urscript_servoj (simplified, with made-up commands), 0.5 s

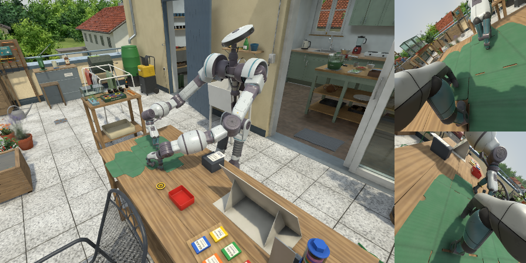R joints 31 40 -25 91 71 -70 -53, 649 -272 23, 9 -3 -100, 37 93 0, 50, tips 21 9 153, 21 105 155, 8 54 93. L joints 66 13 -69 50 94 -50 -57, 807 -64 2, 4 -11 -99, -27 96 -11, 28, tips 24 -25 133, 25 -91 135, 8 -55 93. Torso joints 567. Base. Camera 1408 971 934, -62 -62 -49, -70 72 -2
right: servoj([0.5445, 0.6996, -0.4360, 1.5933, 1.2386, -1.2222, -0.9226])
right: rq_move(148)
right: set_thumb([0.021, 0.009, 0.153])
right: set_index([0.021, 0.105, 0.155])
right: set_middle([0.008, 0.054, 0.093])
left: servoj([1.1487, 0.2344, -1.2016, 0.8744, 1.6429, -0.8737, -0.9887])
left: rq_move(195)
left: set_thumb([0.024, -0.025, 0.133])
left: set_index([0.025, -0.091, 0.135])
left: set_middle([0.008, -0.055, 0.093])
set_torso([0.567])
set_base([0.000, 0.000, 0.0000])

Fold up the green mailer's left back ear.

right: servoj([0.5483, 0.6909, -0.4429, 1.5719, 1.2334, -1.2155, -0.9394])
right: rq_move(153)
right: set_thumb([0.021, 0.013, 0.154])
right: set_index([0.023, 0.108, 0.155])
left: servoj([1.1550, 0.2100, -1.1949, 0.8541, 1.6366, -0.8629, -0.9946])
left: rq_move(194)
left: set_thumb([0.025, -0.024, 0.134])
set_torso([0.565])
set_base([0.000, 0.000, 0.0001])
